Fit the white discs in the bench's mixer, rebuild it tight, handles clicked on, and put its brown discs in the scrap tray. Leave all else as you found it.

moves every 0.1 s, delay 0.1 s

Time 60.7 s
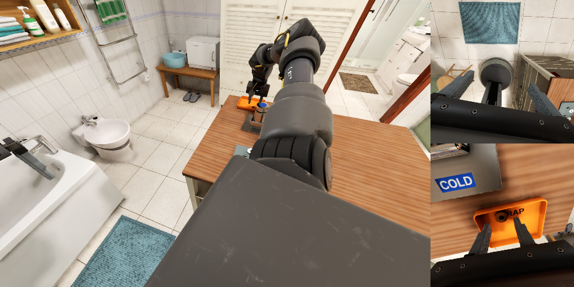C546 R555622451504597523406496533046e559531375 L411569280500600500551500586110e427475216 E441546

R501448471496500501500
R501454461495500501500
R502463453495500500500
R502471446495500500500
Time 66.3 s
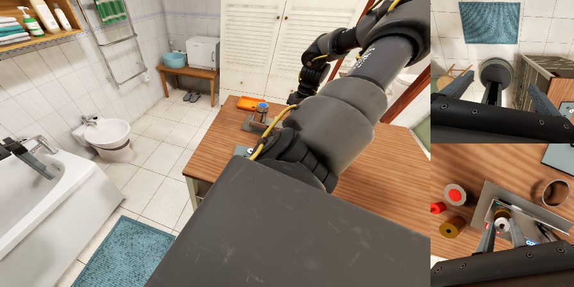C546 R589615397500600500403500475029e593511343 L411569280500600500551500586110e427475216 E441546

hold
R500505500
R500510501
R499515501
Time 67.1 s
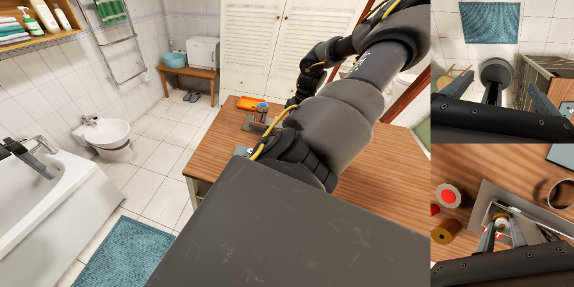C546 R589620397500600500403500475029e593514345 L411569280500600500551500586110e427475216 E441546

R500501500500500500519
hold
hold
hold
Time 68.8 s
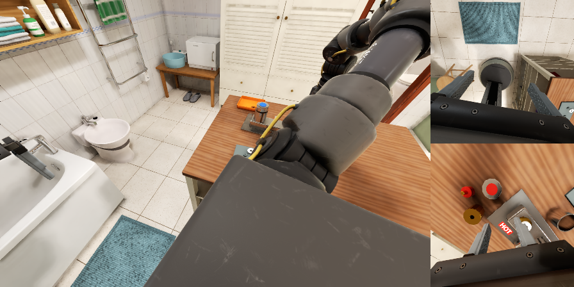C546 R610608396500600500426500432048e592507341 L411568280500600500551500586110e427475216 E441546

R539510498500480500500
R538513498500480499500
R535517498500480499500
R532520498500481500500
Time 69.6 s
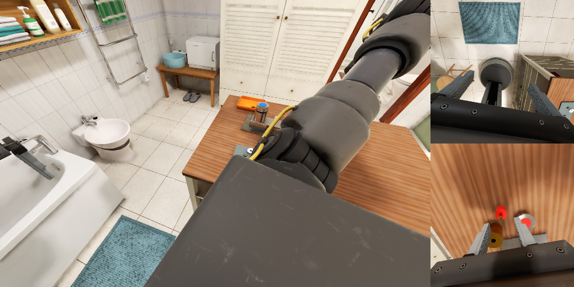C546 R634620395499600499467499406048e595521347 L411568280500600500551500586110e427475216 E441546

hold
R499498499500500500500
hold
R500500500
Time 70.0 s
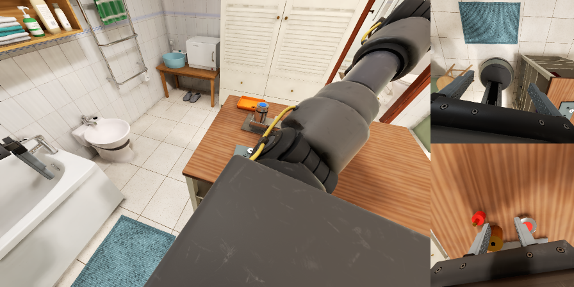C546 R635620395500600500468500405048e596520347 L411568280500600500551500586110e427475216 E441546

R502496504
R504489509
R509487519
R515494531
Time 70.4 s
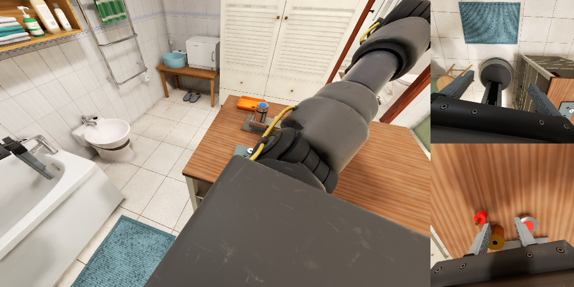C546 R636618398500600500468500405048e594522349 L411568280500600500551500586110e427475216 E441546

R516505534
R511514527
R506523514
R502532504
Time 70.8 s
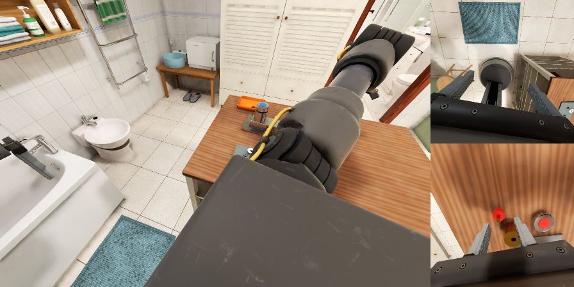C546 R641620408500600500468500405048e592537356 L411568280500600500551500586110e427475216 E441546

R500535500
R500532499
R501522501
R500511501
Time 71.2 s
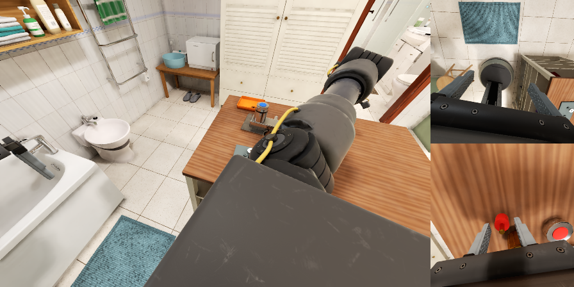C546 R641633409500600500468500405048e593547358 L411568280500600500551500586110e427475216 E441546

R500502500
hold
hold
hold
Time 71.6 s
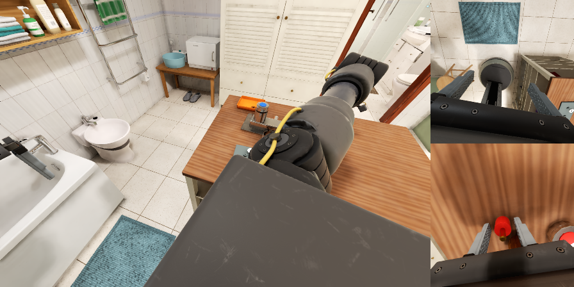C546 R641635409500600500468500405048e593548358 L411568280500600500551500586110e427475216 E441546

hold
R500500500500500500460
R500499499500500500460
R500499499500500500460
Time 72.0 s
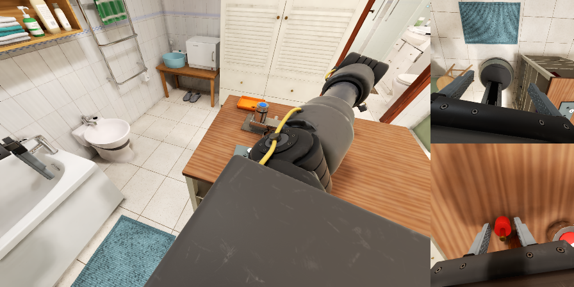C546 R641635409500600500468500405039e593547358 L411568280500600500551500586110e427475216 E441546

R500499500500500500468
R500500500
hold
R500492499
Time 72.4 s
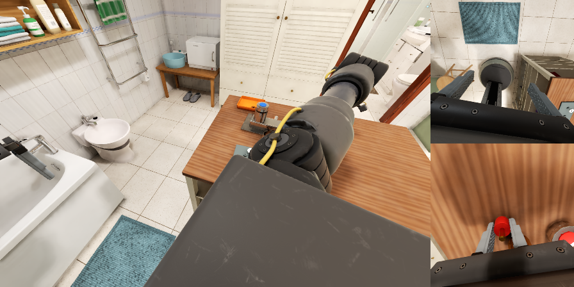C546 R641635409500600500468500405029e593548358 L411568280500600500551500586110e427475216 E441546

R499476499
R495460497
R486448495
R475447494
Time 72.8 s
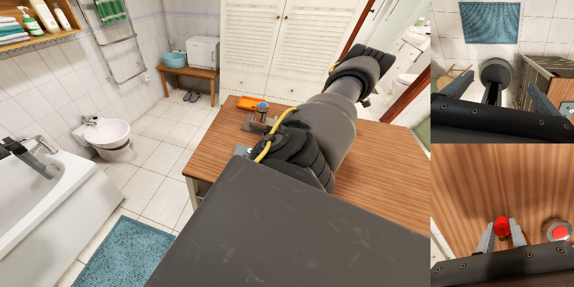C546 R640625409500600500468500405029e592534356 L411568280500600500551500586110e427475216 E441546

R463452492e490441486
R453463490
R446474488
R442485486
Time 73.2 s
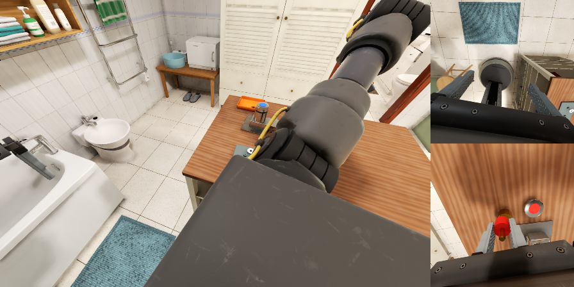C546 R625607406501600500468501405029e588512350 L411569280500600500551500586110e427475216 E441546

R440494485
R440502485
R441510485
R450516488
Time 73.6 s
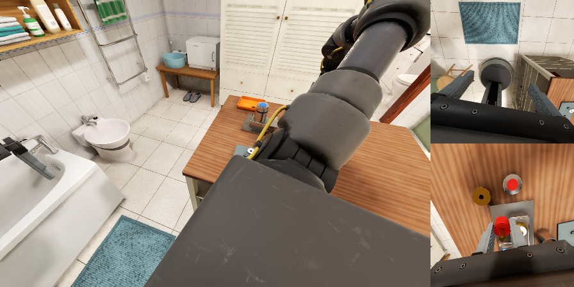C546 R602606400501600500468501405029e585502345 L411569280500600500551500586110e427475216 E441546

R464519491
R479517495
hold
hold
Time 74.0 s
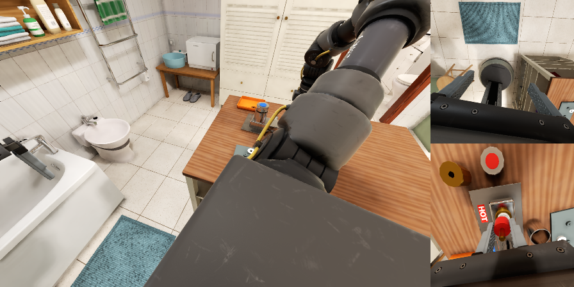C546 R589612397500600500468500405029e585503345 L411569280500600500551500586110e427475216 E441546

hold
hold
R499504500
R499508500
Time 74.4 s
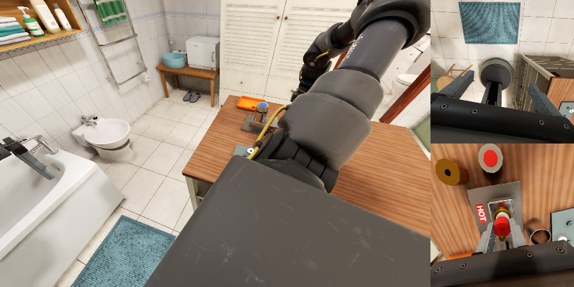C546 R589612397500600500468500405029e585503346 L411569280500600500551500586110e427475216 E441546

R499511500
R500509500
R500506499
hold
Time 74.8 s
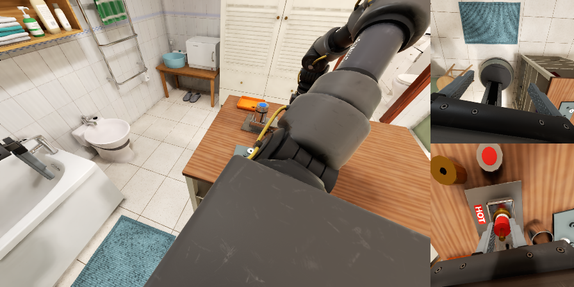C546 R589616397500600500468500405029e585505347 L411568280500600500551500586110e427475216 E441546

hold
R500500500
hold
R500500500500500500539
hold
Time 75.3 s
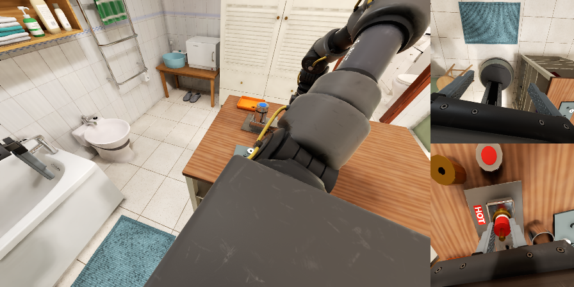C546 R589616397500600500468500405029e585505347 L411569280500600500551500586110e427475216 E441546

hold
hold
hold
hold
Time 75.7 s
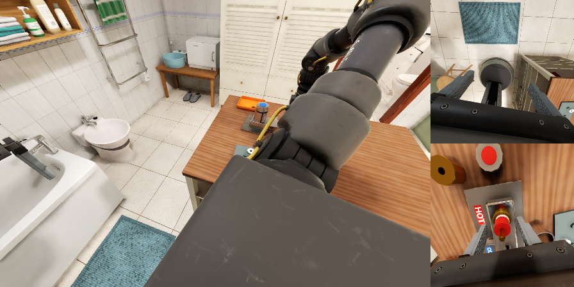C546 R589617397500600500468500405068e585505347 L411569280500600500551500586110e427475216 E441546

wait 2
R501492500
R503477501
R514468504
R530470509
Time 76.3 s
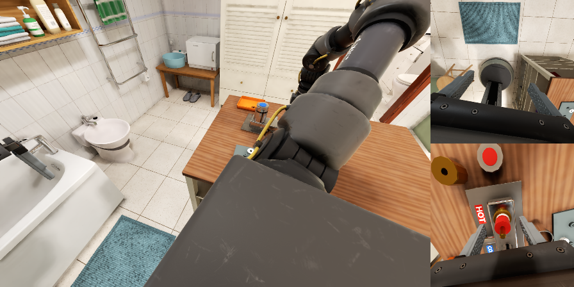C546 R589611397500600500468500405068e584501344 L411569280500600500551500586110e427475216 E441546

R544485513500499500500
R553502517
R555519518
R553529518500499500500
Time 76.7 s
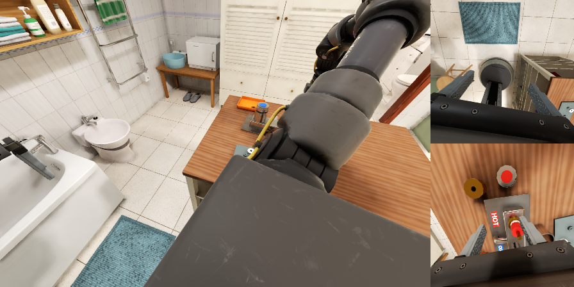C546 R607607403500600500469500405068e586507349 L411569280500600500551500586110e427475216 E441546

R545532514
R533531510
R520523506
R508512503
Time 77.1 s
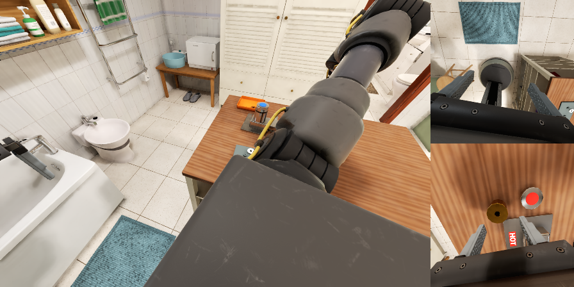C546 R623619408499600500470499405068e589523355 L411568280500600500551500586110e427475216 E441546

hold
R500500499
hold
R500501499
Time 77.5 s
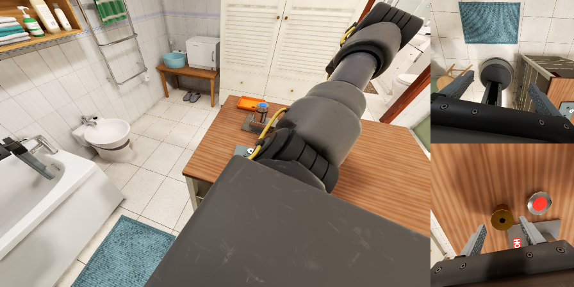C546 R624621408500600500470500405068e589524355 L411569280500600500551500586110e427475216 E441546

R501511499
R501522499
R500529499500499500500
R500527500
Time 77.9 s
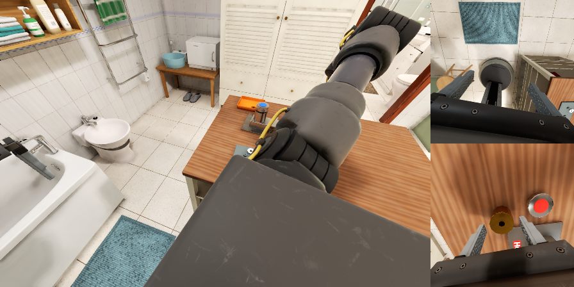C546 R624626408500600500470500405068e590528356 L411569280500600500551500586110e427475216 E441546

R500517500
hold
hold
hold
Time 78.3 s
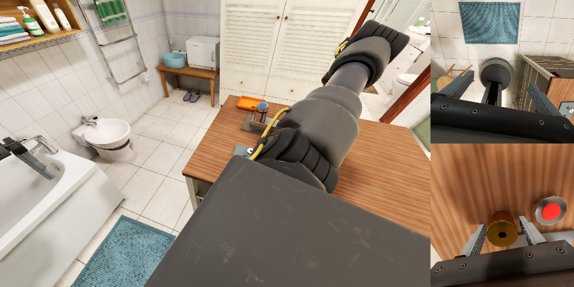C546 R624632408500600500470500405068e590531357 L411569280500600500551500586110e427475216 E441546

hold
R500500500500500500460
R500500500500500500460
R500500500500500500460
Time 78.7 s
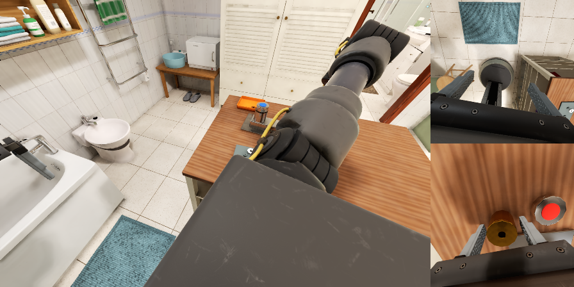C546 R624632408500600500470500405064e590531357 L411569280500600500551500586110e427475216 E441546

R499500500500500500460
R499500500500500500460
R499500500500500500490
R500497499500500500490
R498486499500496500490
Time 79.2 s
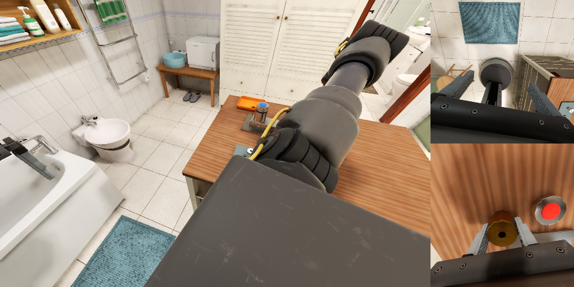C546 R624632408500600500470500405050e590531357 L411569280500600500551500586110e427475216 E441546

R496471498500492500500
R488456495500486500500e494463490
R479449492500482500500
R472449490500480500500
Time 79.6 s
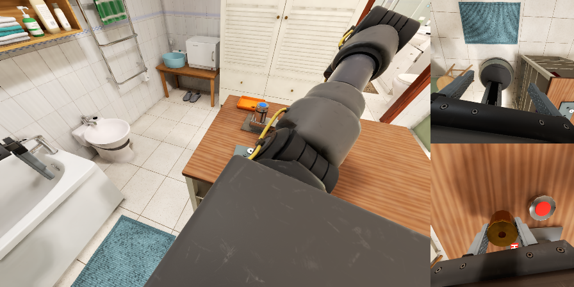C546 R621621407500600500483500401050e588518353 L411568280500600500551500586110e427475216 E441546

R469452490500480500500
R465456489500479501500
R462459488500479501500
R458465486499479500500
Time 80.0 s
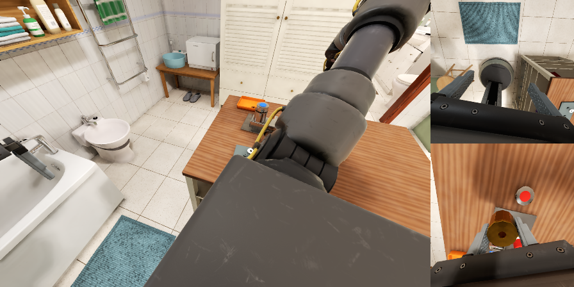C546 R609603403500600500511500401050e580500347 L411569280500600500551500586110e427475216 E441546

R455473485499480500500
R459492486499481501500
R468512490500483501500
R480527494500486501500e502507506
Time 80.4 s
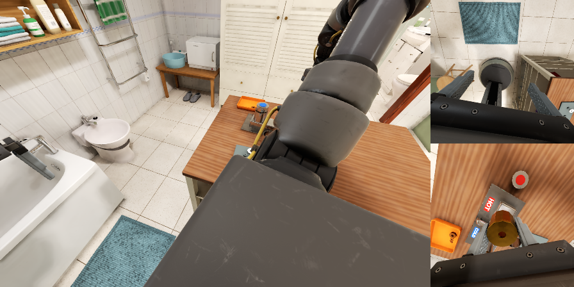C546 R593595398500600500537500407050e573490344 L411569280500600500551500586110e428475217 E441546

R492530497500489500500
R498520499
R500507499500497500500
hold
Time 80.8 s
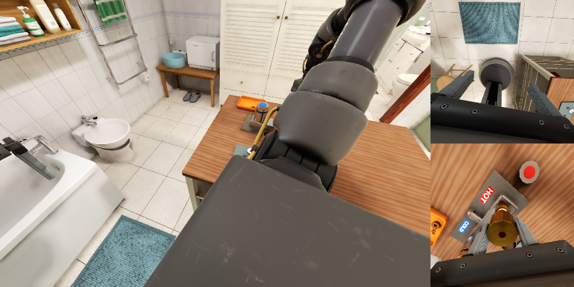C546 R589605397500600500549500413050e574494346 L411568280500600500551500586110e427475216 E441546

hold
hold
hold
R500510501
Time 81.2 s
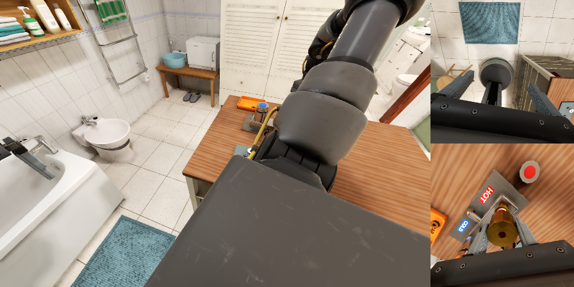C546 R589605397500600500549500413050e574494346 L411568280500600500551500586110e427475216 E441546

R499519500
R499522500
R500518500
R500514500
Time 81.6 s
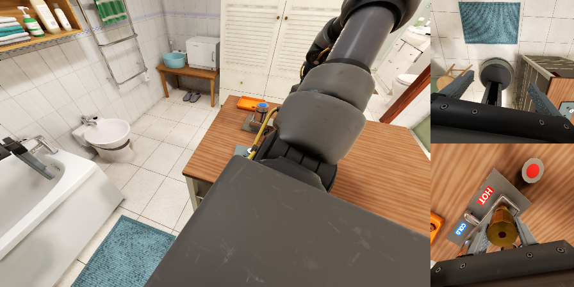C546 R589611397500600500549500413050e575498349 L411568280500600500551500586110e427475216 E441546

R500511499
R500509499
R500508500500502500500
R500506500500510500500
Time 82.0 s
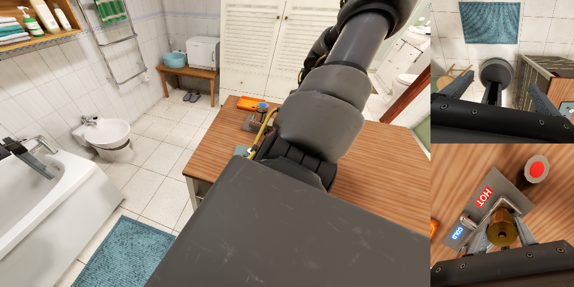C546 R589616397500600500549500413050e576501351 L411568280500600500551500586110e427475216 E441546

R500502500500521500500
R500501500500537500500
R500501500500551500500
R500501500500558500500
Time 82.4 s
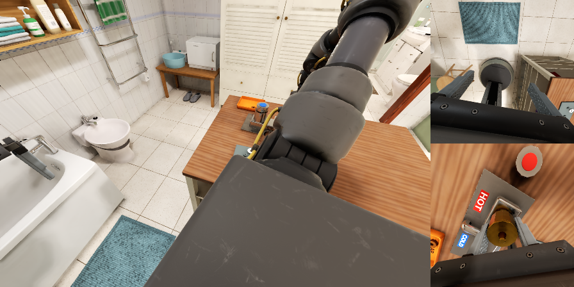C546 R589617397500600500516500401050e580503350 L411569280500600500551500586110e427475216 E441546

R500501500500560500500
R500501500500559500500
R500501500500559500500e517512493
R500501500500560500500
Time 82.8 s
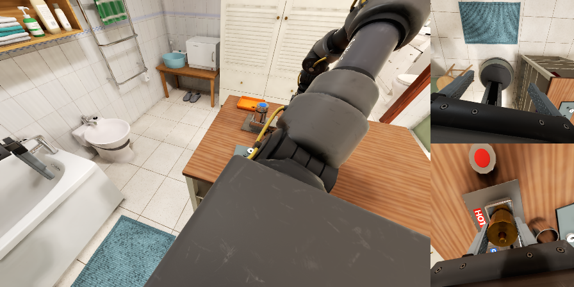C546 R589617397500600500440500420050e586506347 L411569280500600500551500586110e427475216 E441546

R500501500500561500500
R500501501500560500500
R500501501500559500500
R500501501500560500500
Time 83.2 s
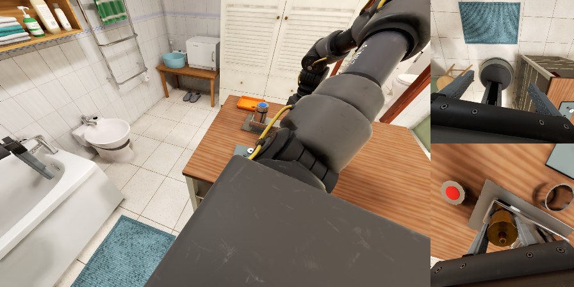C546 R589617397500600500401500488050e591510345 L411568280500600500551500586110e427475216 E441546

R500501501500560500500
R500501501500560500500
R500501501500559500500
R500501501500560500500
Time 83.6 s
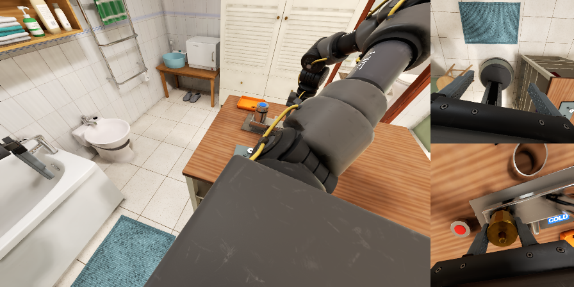C546 R589617397500600500423500564050e596515343 L411568280500600500551500586110e427475216 E441546

R500501500500560500500e511516497
R501501500500560500500
R501501500500560500500
R501501500500560500500
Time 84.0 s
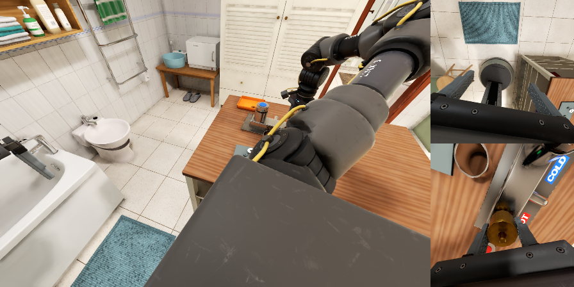C546 R589617397500600500493500600050e600520342 L411568280500600500551500586110e427475216 E441546

R500501500500559500500
R500501500500560500500
R500501500500559500500
R500501500500560500500
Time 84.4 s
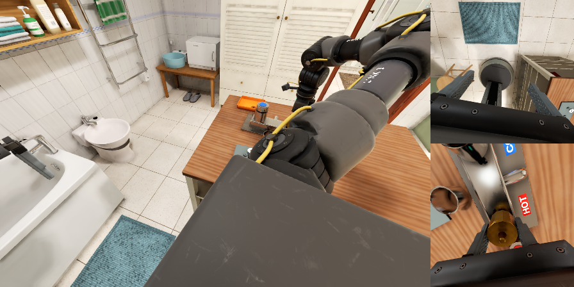C546 R589617397500600500567500574050e602525341 L411568280500600500551500586110e427475216 E441546

R500501500500560500500e502506501
R500501500500560500500e500501501
R500501500500556500500e499497500
R500501500500537500500
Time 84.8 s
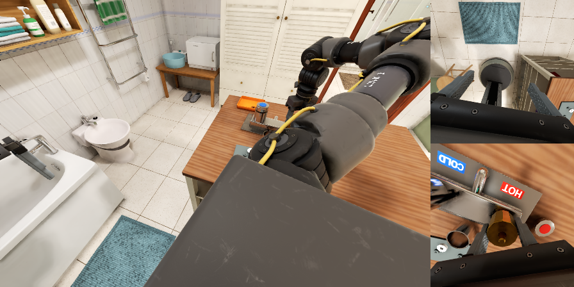C546 R589617397500600500600500502050e602526342 L411568280500600500551500586110e427475216 E441546

R500501500500516500500
hold
hold
R500499500500500500500
